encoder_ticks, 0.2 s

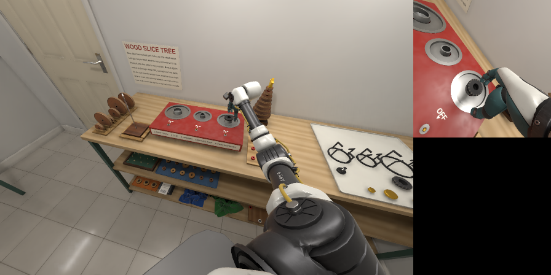R joints 38 46 76 32 -78 13, 547 -585 136, 0 0 -100, 91 -42 0, 70, tips 15 4 124, 24 89 126, 6 89 126, -10 40 66, -21 39 60. Torso joints 308. Base. Head -36 41. Camera 91 -54 611, 57 -43 -70, -58 -81 3
2480,2567,2912,2409,1161,2194,70,15,4,124,24,89,126,6,89,126,-10,40,66,-21,39,60,308,0,0,2048,1644,2519

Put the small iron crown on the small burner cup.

2480,2569,2911,2411,1163,2193,70,15,4,124,24,89,126,6,90,126,-10,40,66,-21,39,60,308,-1,-2,2047,1644,2519
